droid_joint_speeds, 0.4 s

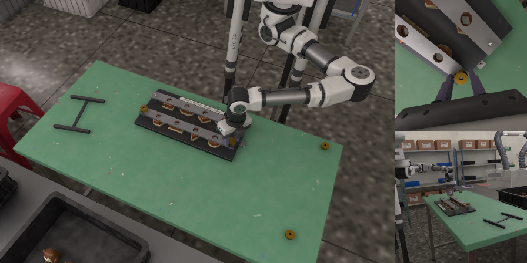R joints -49 94 94 127 -92 -84 62, 608 -100 65, 0 -1 -100, -63 77 0, 36. Torso joints 616. Base. Camera 1264 -103 1023, -57 -11 -81, -19 98 0

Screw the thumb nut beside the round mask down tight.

[0.02, 0.08, 0.01, 0.00, -0.05, 0.02, -2.01, 0.67, -0.011, 0.000, 0.000, 0.000]
